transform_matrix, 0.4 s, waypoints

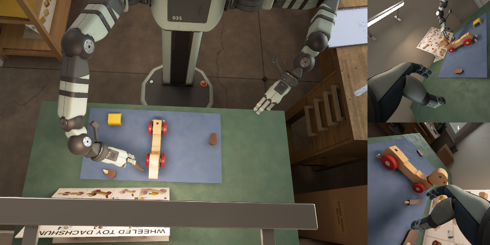R 612 -221 100, 1 0 -100, 21 98 0, 69, tips 13 -1 105, 20 80 105, 5 80 105, -8 34 55. L 419 286 187, 26 -23 -94, -72 60 -35, 62, tips 13 -2 105, 20 -77 105, 5 -76 105, -8 -34 55. Base. Camera 793 -52 1065, -32 6 -95, -1 100 6
right matrix: -0.977 0.212 0.007 0.612 0.212 0.977 0.002 -0.221 -0.006 0.003 -1.000 0.100; gripper: 0.069; thumb: 0.013 -0.001 0.105; index: 0.020 0.080 0.105; middle: 0.005 0.080 0.105; ring: -0.008 0.034 0.055
left matrix: -0.643 -0.721 0.260 0.419 -0.766 0.599 -0.232 0.286 0.012 -0.348 -0.937 0.187; gripper: 0.062; thumb: 0.013 -0.002 0.105; index: 0.020 -0.077 0.105; middle: 0.005 -0.076 0.105; ring: -0.008 -0.034 0.055
base: 0.000 0.000 0.000

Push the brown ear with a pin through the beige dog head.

right matrix: -0.977 0.211 0.007 0.615 0.211 0.977 0.009 -0.226 -0.005 0.010 -1.000 0.096; thumb: 0.013 -0.001 0.104
left matrix: -0.642 -0.722 0.256 0.423 -0.766 0.601 -0.227 0.281 0.010 -0.342 -0.940 0.187
base: 0.037 -0.053 0.002
